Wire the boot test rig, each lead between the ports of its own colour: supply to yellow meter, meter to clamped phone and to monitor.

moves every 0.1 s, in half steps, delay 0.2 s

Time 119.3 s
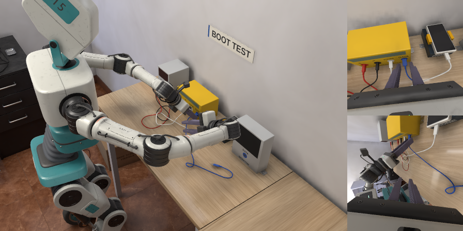C539 R509736526440551562520584450030e486691447 L520761575549581533556500417030e436708609

R512524491507478469500 L436462517e490472551
R510524494507476469500 L432466523e487466555
R512524491505476470500 L432468525e486466551
R513520490506476472500 L446474521e487478537
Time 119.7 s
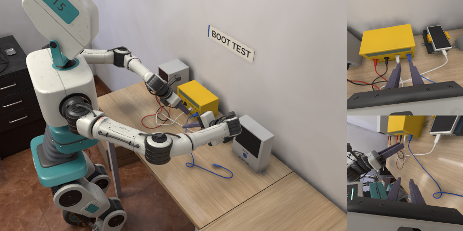C539 R512741524443561555546580461030e486691449 L508752576549581532556499417030e434701620

R516518487506474472500 L463484515
R518520486504472473500 L481492507
R516520487505472474500
R517518489505472474500
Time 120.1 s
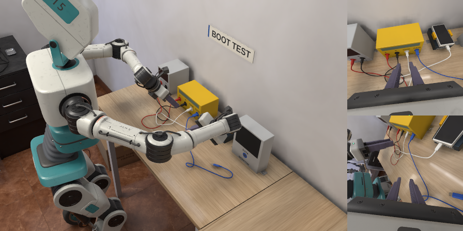C539 R515746522447570547569568475030e487690451 L498747580549581532556499417030e432698626

R518518486505474474500
R518514486505472474500
R520514486503470475500
R521512487501470476500
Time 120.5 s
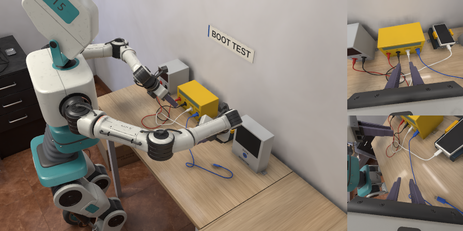C539 R518750519452578540584554493030e488690452 L498747581549581533556500417030e432698626

R521512487502470478500
R520512486502468478500
R522512485502468478500
R524510484500468478500
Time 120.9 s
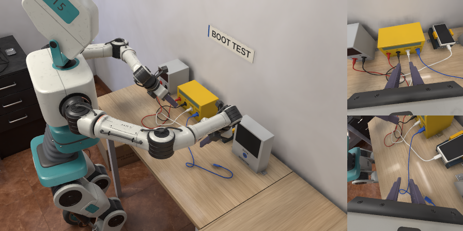C539 R523752516459586531591538515030e489689453 L498747580549581533556500417030e432698626

R524508484499468481500
R524506484499468481500
R526504483499468481500
R526504483499466481500
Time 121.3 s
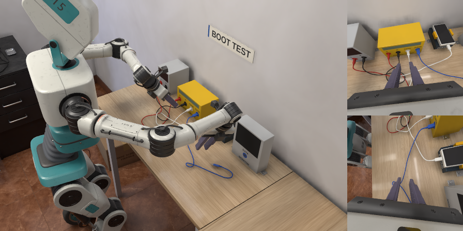C539 R528754513466591522589524538030e489688455 L498747580549581533556500417030e432698626

R526504485497466482500
R526504485497466482500
R526502483496466484500
R526498483494466485500
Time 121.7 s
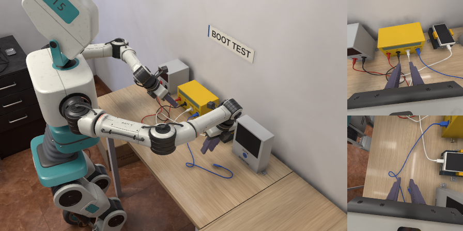C539 R534755509475596513580513559030e490687456 L498747580549581533556500417030e432698626

R528496484494466485500
R528496484494464485500
R526498485495466487500
R523510487496468489500e498492501
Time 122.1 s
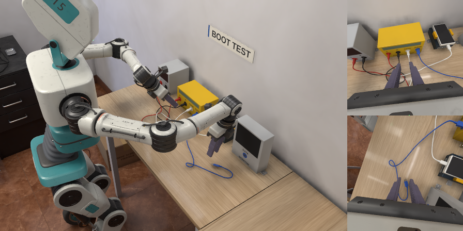C539 R540755506483599504562507578030e490686458 L498747580549581533556500417030e432698626

R517522489498472490500
R509530496502478493500
R502530499503488497500
R499520498
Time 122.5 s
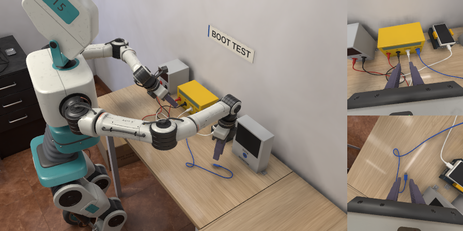C539 R544758503491600499543505590030e490686458 L498747581549581533556500417030e432698626

R500508500500498500500
R500500500
hold
hold
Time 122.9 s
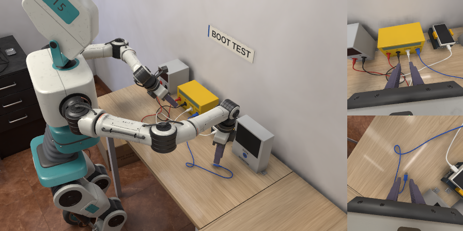C539 R544761503492600500540504592030e490687458 L498747580549581533556500417030e432698626

R498508501
R498518501500498500500
R496532501500494500500
R497538503500494500500
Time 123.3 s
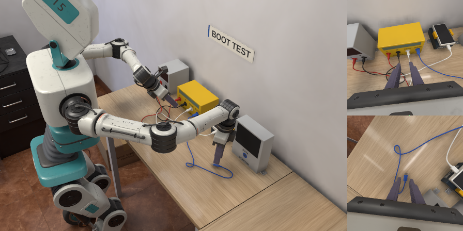C539 R544763503492600499539504592030e490688458 L498747580549581533556500417030e432698626

R497536503500496500500
R498530501
R497522499
R500514500
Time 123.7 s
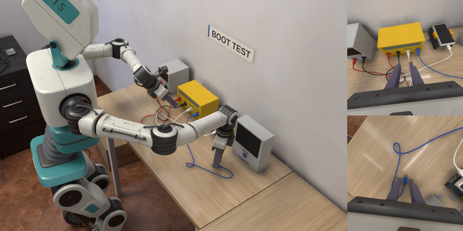C539 R543771504492600499536504593030e490691458 L498747580549581533556500417030e432698626

R500506500
hold
hold
R500502500500500500470
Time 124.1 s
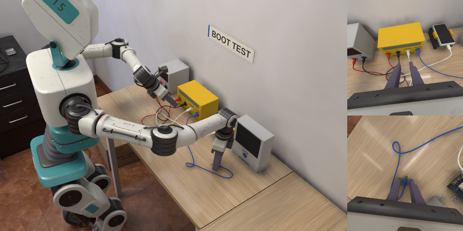C539 R543772503492600499536503593030e490691458 L498747580549581533556500417030e432698626

hold
hold
hold
hold
R499498498500506500500
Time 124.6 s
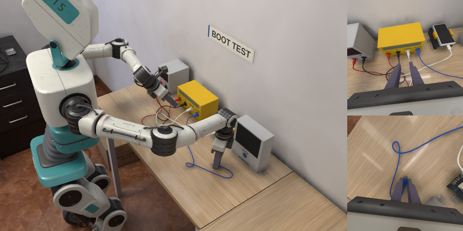C539 R543772504493600499536503593016e490692458 L498747581549581533556500417030e432698626

R499494496501514497500
R500488496502524495500
R500484496502532493500
R502486493502536493500
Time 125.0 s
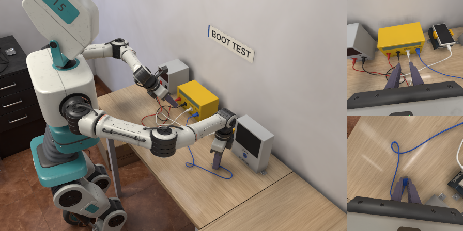C539 R543771503494600501545502589016e489691455 L498747580549581533556500417030e432698626

R501490491503538492500
R500494489503538492500
R497498488503538492500
R497500488503536492500
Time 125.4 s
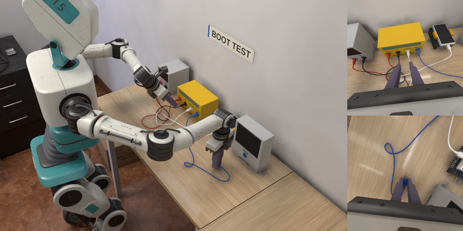C539 R543769501501600503568497573016e487690450 L498747580549581533556500417030e432698626

R499500487502536493500
R499498487502538493500
R499500487501538491500
R499500487503536490500
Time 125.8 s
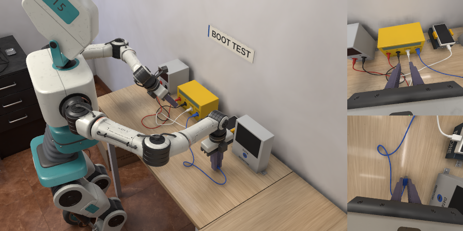C539 R543769498508600504586492551016e484690444 L498747580549581533556500417030e432698626

R497500488503536492500e491494482
R499500486503538492500e492494484
R499498487503538492500e490496487
R499498486502538493500
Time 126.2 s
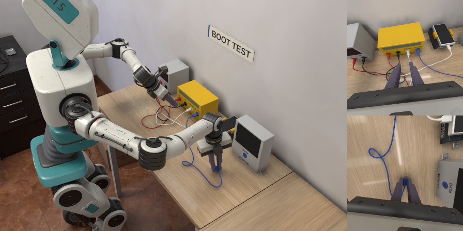C539 R542769496515599502596485525016e481689440 L498747580549581533556500417030e432698626

R499498487502536493500
R499500487502536493500
R499500486503538492500
R499498486503538492500
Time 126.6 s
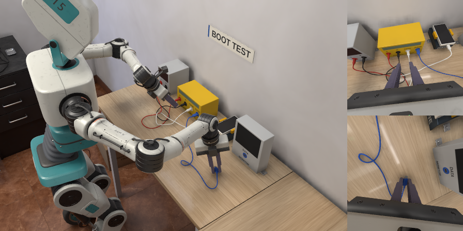C539 R542768493521598499598479497016e480689438 L498747580549581533556500417030e432698626

R497498486502536493500
R497500486502536493500
R499504487503538490500
R499508487503538490500
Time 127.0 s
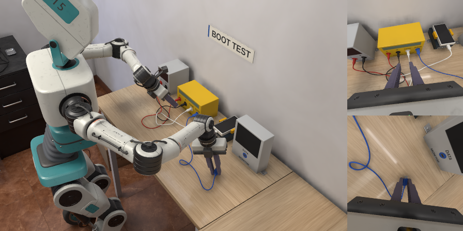C539 R542768490525597494592474470016e478689436 L498747580549581533556500417030e432698626

R498512490502534493500
R499512492500528496500
R499508496500520496500
R499504498
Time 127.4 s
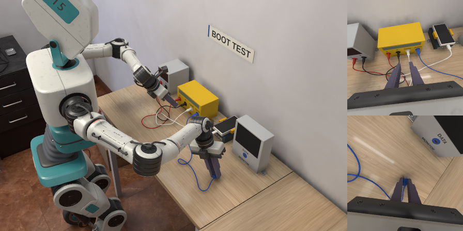C539 R541770487529595488580470448016e479690436 L498747580549581533556500417030e432698626

hold
hold
R500500500501500502510
R500500500500500500507
hold
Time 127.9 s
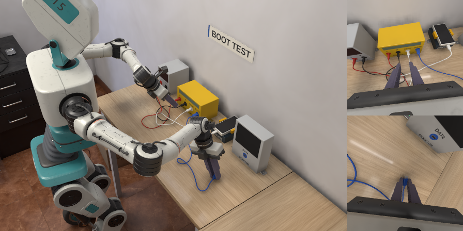C539 R541771487529595487577469444016e479691436 L498747580549581533556500417030e432698626

R500500500500500500500
hold
hold
R500502500502500499503
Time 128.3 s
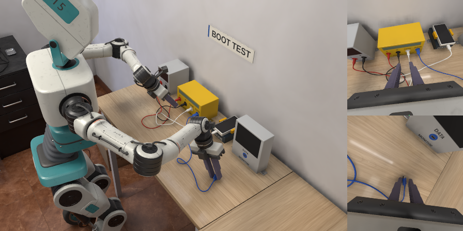C539 R541771487529595487577469444023e479691436 L498747580549581533556500417030e432698626

R497502499507500502500
R496502500514498503500
R493502498525496503500
R490502497532494505500
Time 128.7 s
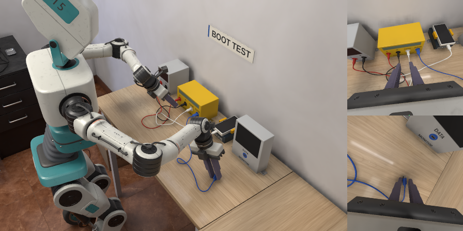C539 R541771487529595491577471443023e477691434 L498747580549581533556500417030e432698626

R492504497536494505500
R497502497539496502500
R499502496538496498500
R499500496535496495500
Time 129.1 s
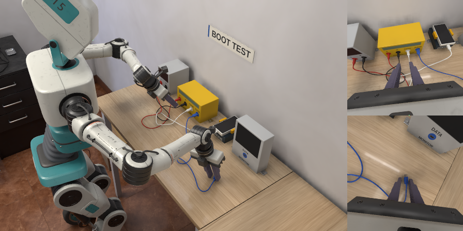C539 R540771487526595516580488441026e467691424 L498747580549581533556500417030e432698626

R499500496528498493500
R499500498517500495500
R500500500510500498500
hold
